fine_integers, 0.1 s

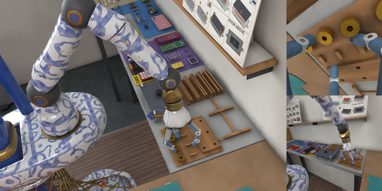R 426 -269 877, -4 -24 -97, 92 38 -13, 69, tips 0 -43 145, 37 21 145, -37 21 145. Base. Camera 189 -841 1695, 18 72 -68, 91 -38 -17
42574,-26885,87735,16639,25197,-3425,6927,0,-4283,14510,3688,2124,14499,-3683,2123,14513,0,0,0

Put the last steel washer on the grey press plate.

42360,-28781,87712,16619,25182,-3455,6907,0,-4285,14504,3682,2127,14493,-3698,2120,14506,2,-1,0
